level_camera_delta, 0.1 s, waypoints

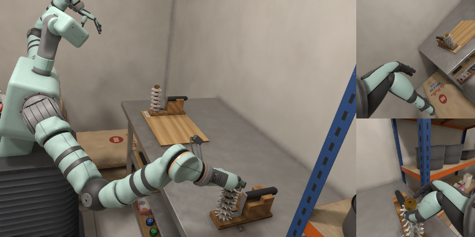R 207 463 598, 43 63 64, 85 -6 -52, 25, tips 13 13 105, 13 66 106, 6 37 62. L -444 245 1481, 0 100 0, -92 0 -38, 81, tips 13 10 103, 18 -89 104, 3 -89 105. Base. Camera 619, 5 43 90, 99 -11 0

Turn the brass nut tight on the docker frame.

R500500501509503496499t500500500i500500500m500500500 L500500500500500500500 B499500500
